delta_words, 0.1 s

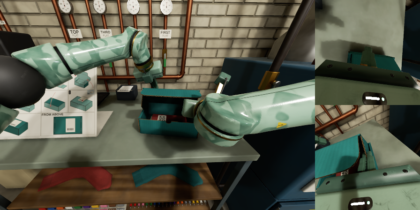R 142 189 337, 15 40 90, 98 7 -20, 2. L -8 162 479, 30 84 45, 95 -25 -18, 0. Base. Head 5 28. Camera 1155, 0 47 88, 100 0 0

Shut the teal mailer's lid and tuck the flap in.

R down 1 away 1 tipleft 1 open 18 L right 58 down 22 away 3 tipnear 1 cw 4 tipleft 2 open 1 B500500500
